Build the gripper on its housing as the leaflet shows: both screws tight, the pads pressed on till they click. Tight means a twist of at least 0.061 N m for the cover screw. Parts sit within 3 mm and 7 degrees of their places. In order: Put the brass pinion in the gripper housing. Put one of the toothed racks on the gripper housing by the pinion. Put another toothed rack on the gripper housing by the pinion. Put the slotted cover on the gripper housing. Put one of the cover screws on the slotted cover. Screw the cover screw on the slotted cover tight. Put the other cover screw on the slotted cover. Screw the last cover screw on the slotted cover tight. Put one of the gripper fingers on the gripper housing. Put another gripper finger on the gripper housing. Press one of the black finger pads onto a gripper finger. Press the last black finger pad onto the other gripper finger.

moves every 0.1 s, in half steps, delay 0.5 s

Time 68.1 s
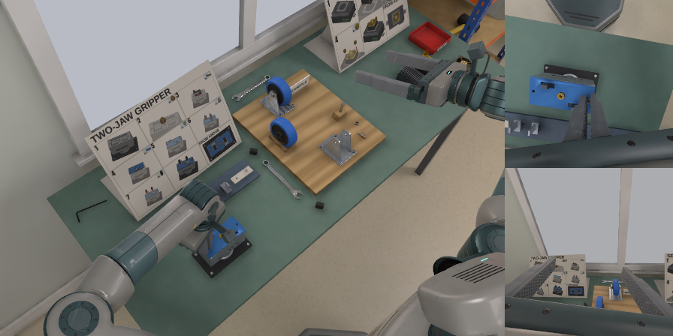C558 R574677429425530558565524572128e688703420 L482779361501600500433500426008e441692289

hold
hold
hold
hold
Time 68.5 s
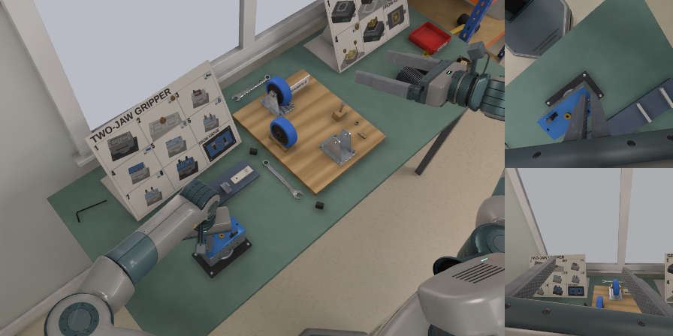C558 R574676429425530558565524572128e688703420 L482779361500600499400500499008e441693289

hold
L499500497500454500514e501496503
L499500497500408500505
L501498498500370500500e503488503
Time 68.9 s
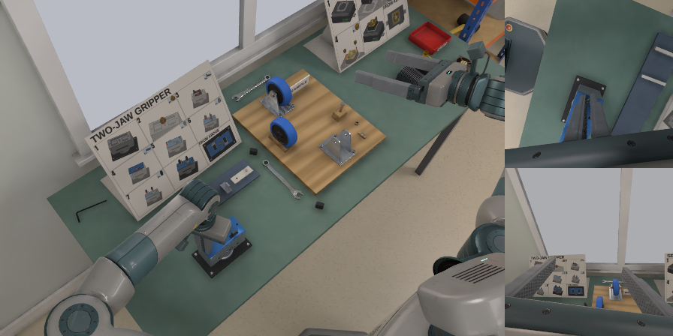C558 R574676429425530558565524572128e688703420 L482779361500600499407500536008e440694289

L501498498499354502500
L501498498499348502500
L501498498499344502500e504490506
L499498497500344500500
